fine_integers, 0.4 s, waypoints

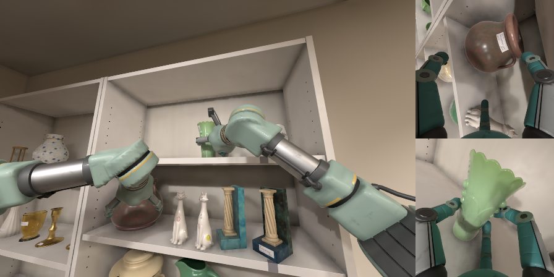R 614 129 316, 87 49 0, 49 -87 -1, 47, tips 0 -53 146, 17 14 143, -15 13 143. L 512 361 131, 72 53 -45, 36 27 89, 140, tips 0 78 147, 68 -39 146, -67 -39 146. Camera 106 22 227, 95 24 21, 25 -97 0
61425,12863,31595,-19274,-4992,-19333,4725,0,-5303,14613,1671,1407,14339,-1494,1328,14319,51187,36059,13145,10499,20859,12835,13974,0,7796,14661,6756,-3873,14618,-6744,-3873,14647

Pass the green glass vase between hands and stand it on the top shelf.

61502,13097,31641,-19316,-5072,-19312,3185,0,-2047,13932,1996,-492,13990,-1626,-664,13864,51291,36177,13073,10500,20871,12826,13918,0,7786,14666,6705,-3834,14630,-6693,-3834,14659
